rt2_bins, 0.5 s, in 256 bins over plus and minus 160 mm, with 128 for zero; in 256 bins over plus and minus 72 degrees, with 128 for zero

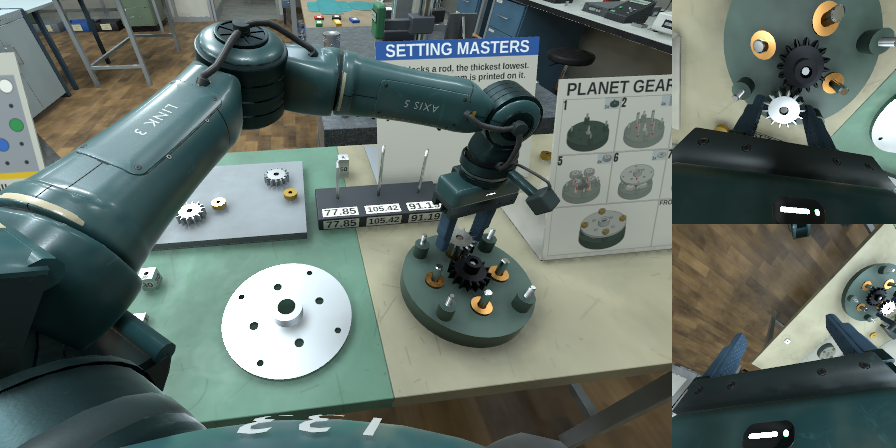R 382 -291 334, 0 0 -100, 0 100 0, 110. L 517 54 71, -1 -1 -100, -76 64 0, 54. Base. Head 30 43. Camera 101 42 445, 63 37 -69, 51 -86 0

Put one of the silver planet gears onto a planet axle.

0 128 128 128 128 128 128 0 128 128 118 128 128 128 155 128 128 128 128 128
